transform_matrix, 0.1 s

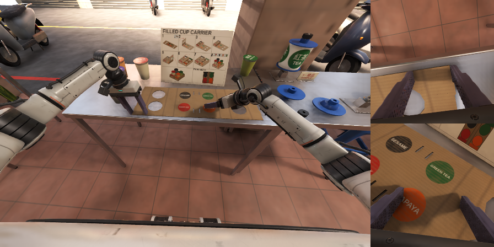R 669 -148 820, 62 38 -69, 52 -86 0, 108. L 588 254 818, 5 -12 -99, 9 99 -12, 71. Base. Camera 145 3 1264, 64 2 -77, 3 -100 0
right matrix: 0.590 0.516 0.621 0.669 0.351 -0.856 0.378 -0.148 0.727 -0.005 -0.687 0.820; gripper: 0.108
left matrix: -0.995 0.091 0.048 0.588 0.085 0.989 -0.120 0.254 -0.058 -0.115 -0.992 0.818; gripper: 0.071
base: 0.000 0.000 0.000

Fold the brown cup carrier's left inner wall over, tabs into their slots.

right matrix: 0.621 0.513 0.593 0.666 0.341 -0.857 0.386 -0.149 0.706 -0.037 -0.707 0.806
left matrix: -0.987 0.093 0.127 0.588 0.072 0.984 -0.160 0.249 -0.140 -0.149 -0.979 0.820; gripper: 0.070
